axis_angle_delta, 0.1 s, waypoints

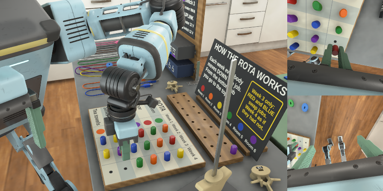R 492 -109 1043, 0 0 -100, 0 -100 0, 110. L 428 178 822, 0 0 -100, 87 -49 0, 16. Base. Camera 831 -164 1307, -60 62 -51, 72 69 -1

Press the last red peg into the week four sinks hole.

right position: 0.0 0.0 0.0
left position: 0.0 0.0 -2.9; rotation: 0.14 0.75 -0.65 0.5; gripper: 0.0
base: 0.0 0.0 0.0
